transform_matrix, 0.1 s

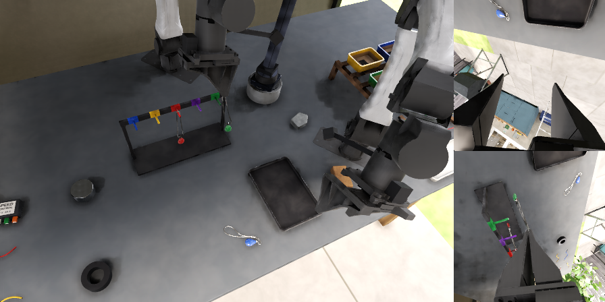R 246 5 207, 33 12 -93, 54 79 30, 2. L 328 303 133, 58 0 -82, -56 73 -40, 75. Camera 654 229 658, -51 -26 -82, -52 85 5
right matrix: -0.774 0.538 0.334 0.246 0.602 0.789 0.122 0.005 -0.198 0.295 -0.935 0.207; gripper: 0.002
left matrix: -0.592 -0.561 0.578 0.328 -0.688 0.726 0.001 0.303 -0.421 -0.397 -0.816 0.133; gripper: 0.075

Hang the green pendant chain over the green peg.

right matrix: -0.775 0.537 0.332 0.240 0.600 0.790 0.123 0.004 -0.196 0.294 -0.935 0.207; gripper: 0.001
